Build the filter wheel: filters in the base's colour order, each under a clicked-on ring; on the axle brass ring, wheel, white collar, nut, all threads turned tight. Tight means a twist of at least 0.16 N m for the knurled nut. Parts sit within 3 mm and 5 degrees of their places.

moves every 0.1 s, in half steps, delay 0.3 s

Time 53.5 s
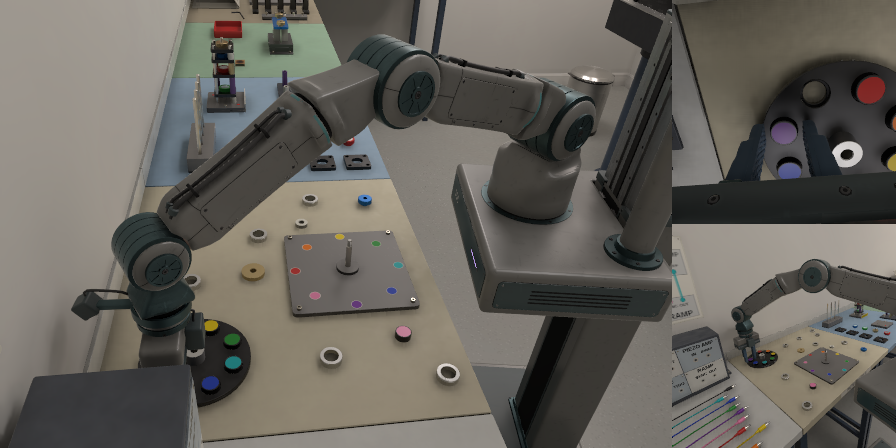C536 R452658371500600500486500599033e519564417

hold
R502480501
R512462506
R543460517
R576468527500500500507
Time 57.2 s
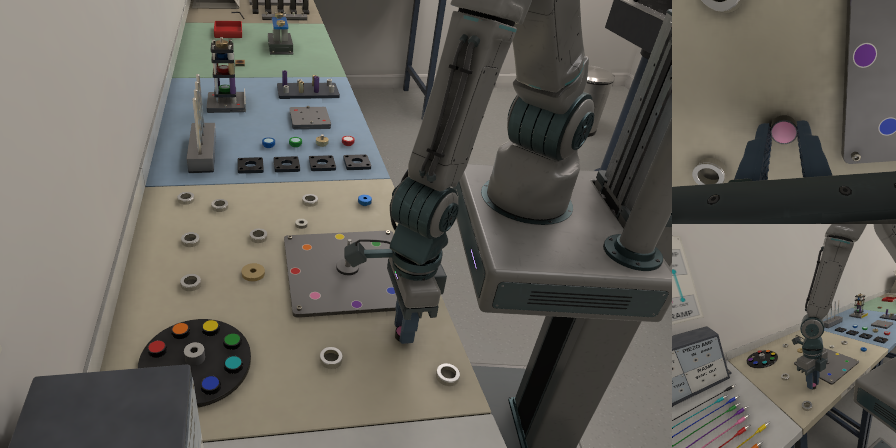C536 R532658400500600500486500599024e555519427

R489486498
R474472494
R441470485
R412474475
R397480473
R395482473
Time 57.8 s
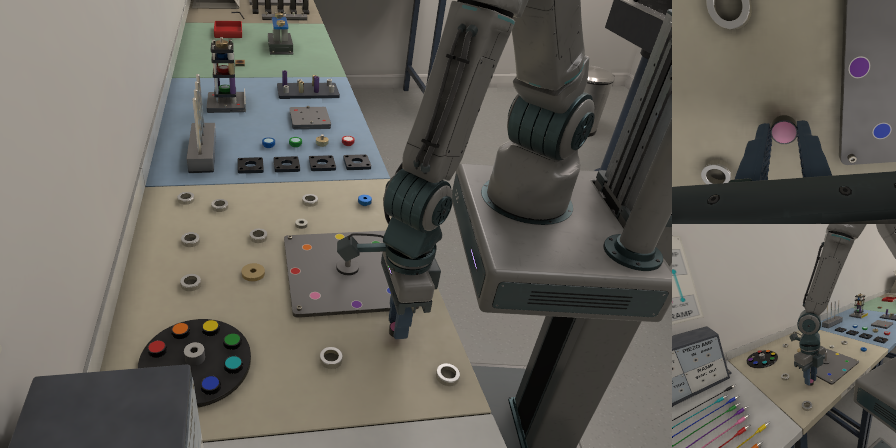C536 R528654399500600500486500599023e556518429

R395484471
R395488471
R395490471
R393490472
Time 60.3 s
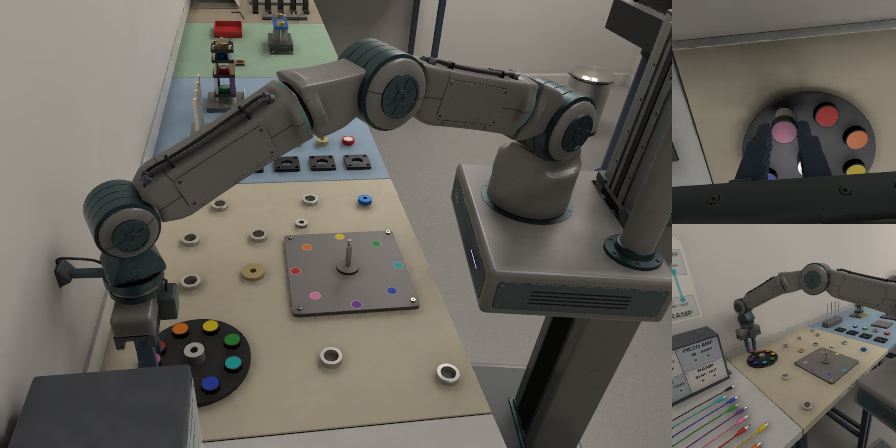C536 R443651377500600500486500599023e515567421

R500516500
R500528500
R500530500
R500522500
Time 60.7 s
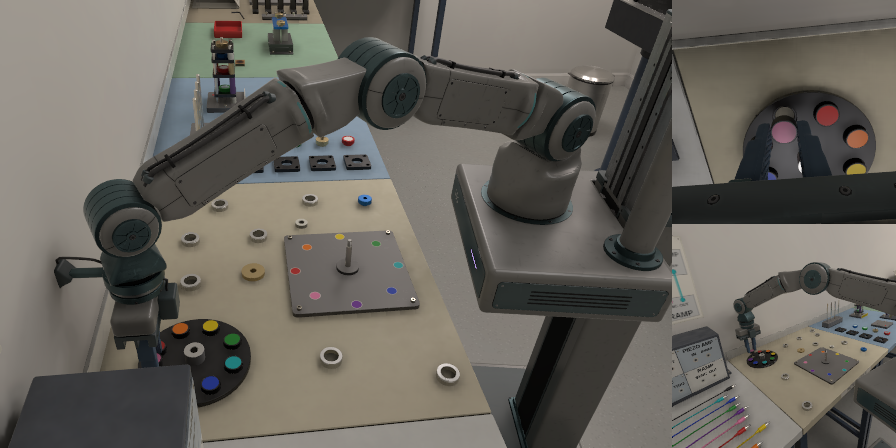C536 R443651377500600500486500599023e515567421

R500514502
R500508500
hold
R500502500500500500510
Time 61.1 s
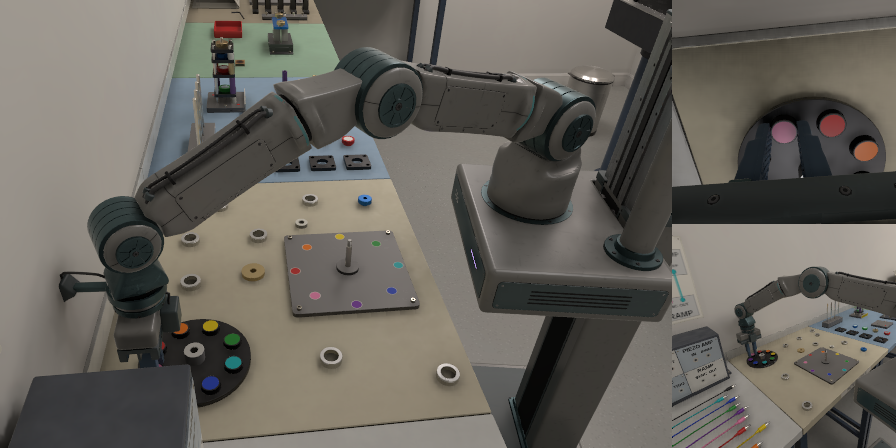C536 R443657377500600500486500599024e514570420

R500502500500500500506
hold
R500500500
hold
hold
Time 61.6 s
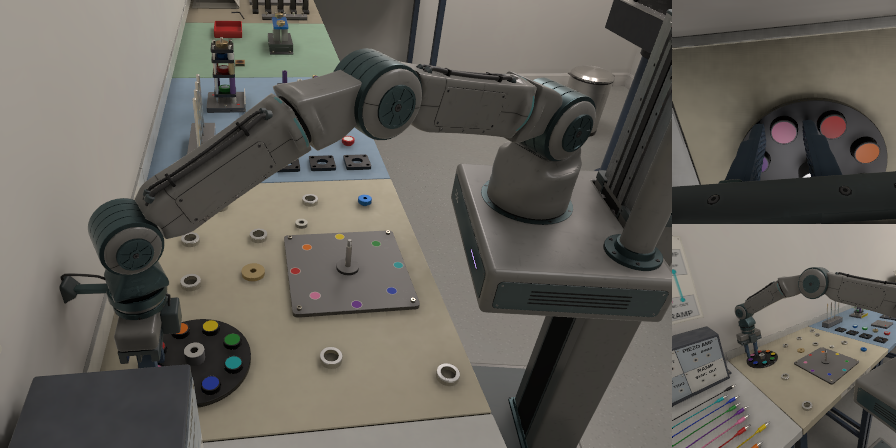C536 R443657377500600500486500599030e514570420

R500482502
R500464510
R502456543
R504464577500500500514
R503476600
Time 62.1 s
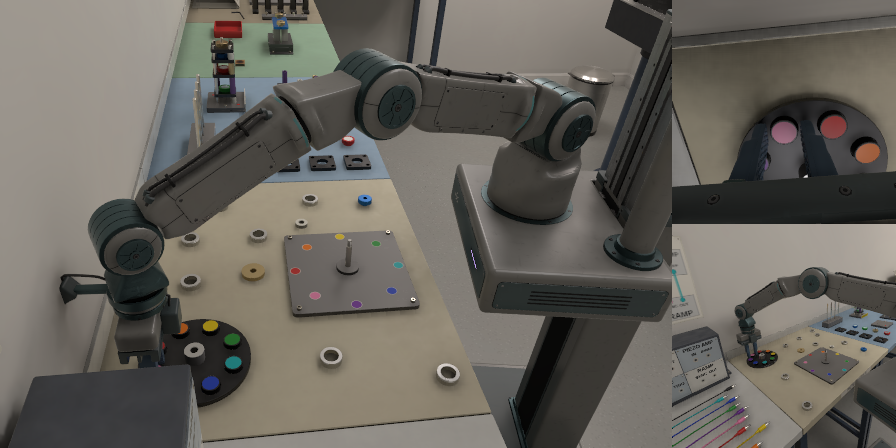C536 R443656377500600500486500599030e515569420

R504488604
R504498604
R504502606
R503508602
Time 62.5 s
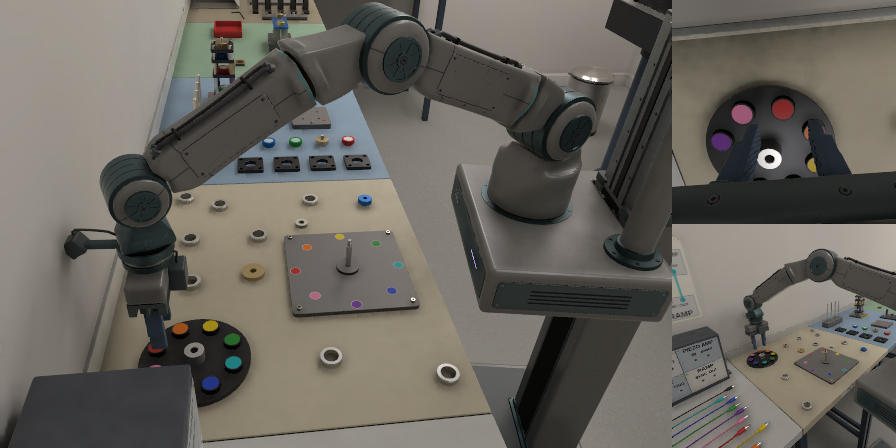C536 R444649391500600500486500599044e516556429

R503512592
R502518571
R503518549
R502514526
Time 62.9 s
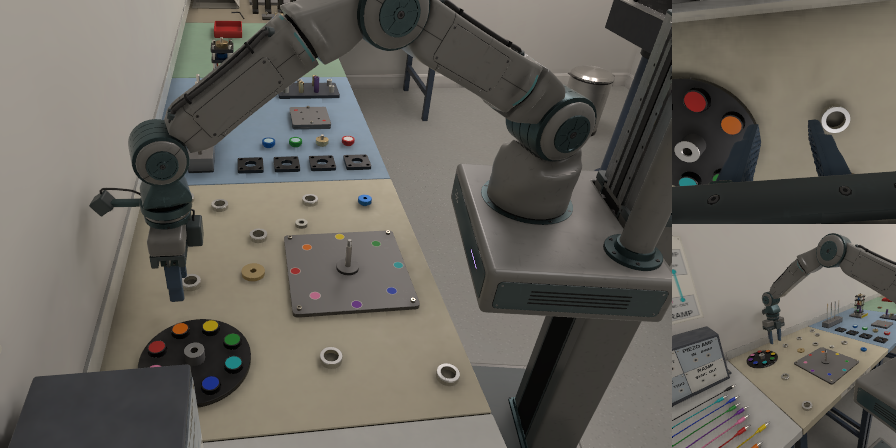C536 R444650417500600500486500599044e516546443

R500508510
hold
hold
hold
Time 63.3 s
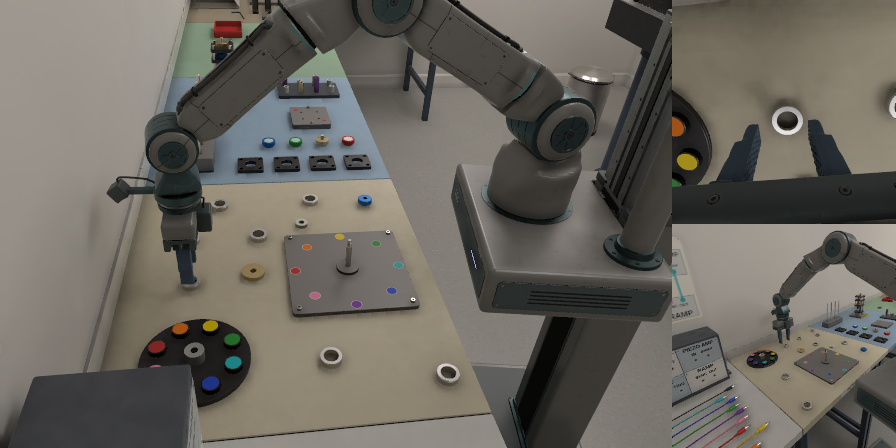C536 R445653426500600500486500599044e516545447

R499514502
R499528502
R500530500
R500522500
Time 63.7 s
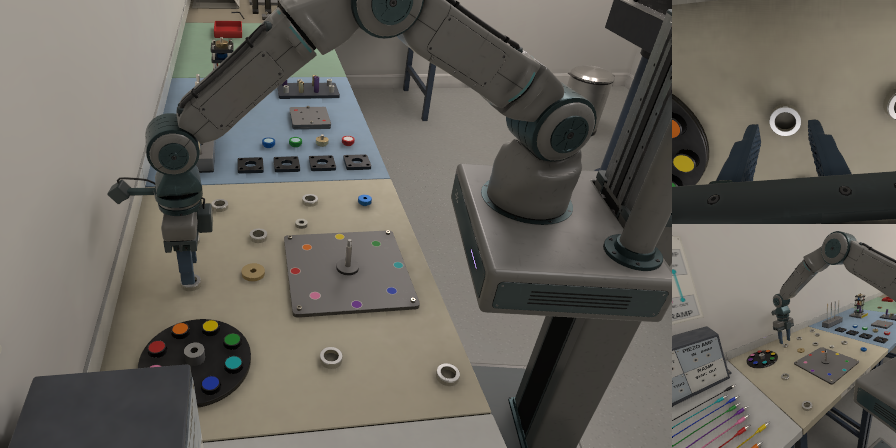C536 R445653426500600500486500599044e515546447

R500512500
hold
hold
R502498500500500500460
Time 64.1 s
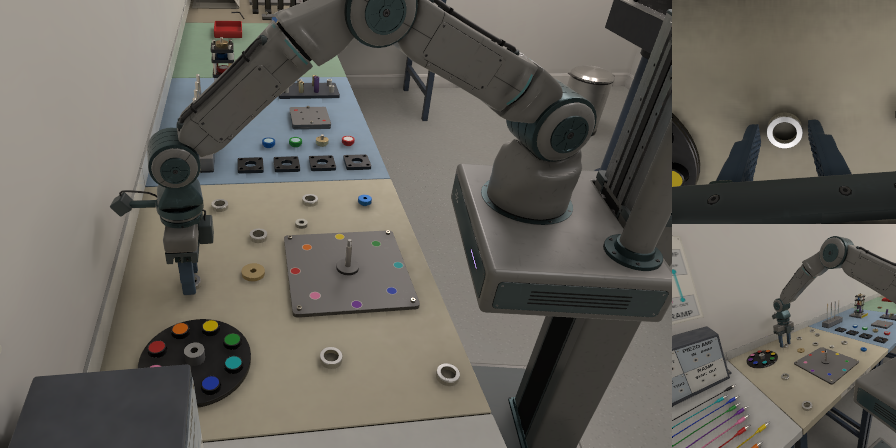C536 R445659426500600500486500599044e514549446

R502500500500500500460
R500500500500500500464
hold
hold
